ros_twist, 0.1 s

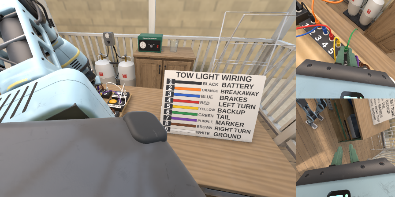R 421 -348 1112, 10 58 -81, 57 63 52, 21. L 108 809 940, 6 71 -70, 100 -7 1, 11. Base. Head 63 39. Camera 136 75 1359, 35 69 -63, 89 -45 0

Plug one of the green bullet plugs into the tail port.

right_twist: {linear: {x: 0.000, y: 0.000, z: 0.000}, angular: {x: 0.00, y: 0.00, z: 0.00}}
right_gripper: {position: 0.021}
left_twist: {linear: {x: 0.000, y: -0.001, z: -0.026}, angular: {x: 0.00, y: 0.00, z: 0.00}}
left_gripper: {position: 0.000}
cmd_vel: {linear: {x: 0.000, y: 0.000}, angular: {z: 0.00}}
head: {pan: 0.00, tilt: 0.00}
